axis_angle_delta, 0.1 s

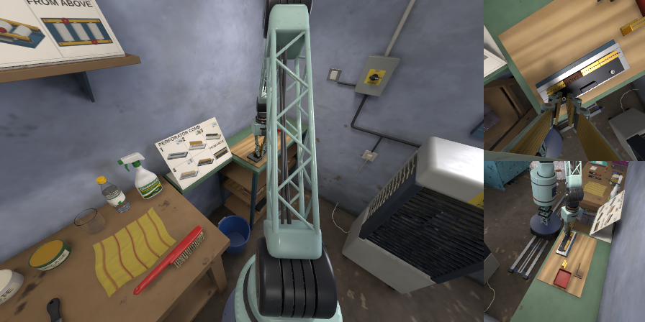R 529 -599 915, 0 0 -100, -61 -80 0, 14. Base. Camera 36 147 1600, 50 -57 -65, -75 -66 0

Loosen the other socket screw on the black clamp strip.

position: 0.1 0.1 0.0; gripper: 0.0
base: 0.0 0.0 0.0
